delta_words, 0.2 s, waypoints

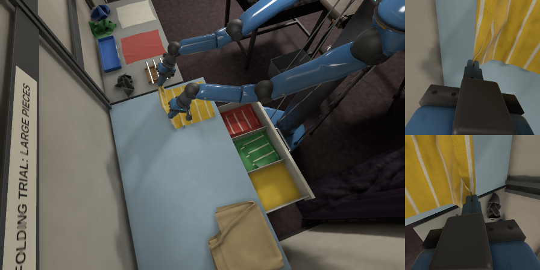R -284 895 736, -51 80 -30, -73 -59 -34, 3. L -203 880 510, -59 81 -8, 78 59 21, 2. Base. Camera 1826, -4 91 41, 100 4 0

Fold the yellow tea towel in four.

R right 13 up 1 away 5 tipaway 2 ccw 1 tipright 2 close 3 L right 13 away 5 tipnear 1 cw 1 tipright 2 open 1 B500500500
